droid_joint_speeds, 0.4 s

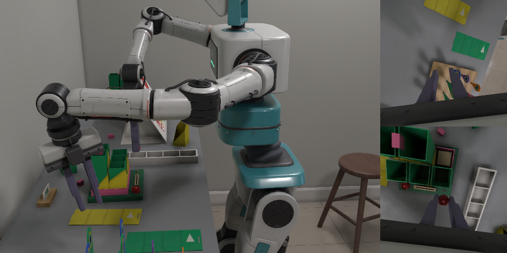R joints 108 17 -121 104 -78 62 78, 410 -57 120, 0 0 -100, 2 -100 0, 27. L joints 91 59 -87 62 -84 103 -62, 484 469 200, -17 -11 -98, -90 -40 20, 30. Torso joints 387. Base. Camera 294 1431 719, -5 -94 -34, -100 6 -2

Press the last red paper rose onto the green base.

[-0.27, -0.09, -0.15, -0.12, -0.24, -0.20, 0.07, 0.84, 0.02, -0.04, -0.02, -0.21, -0.09, 0.06, -0.34, 0.76, 0.000, 0.000, 0.000, 0.000]
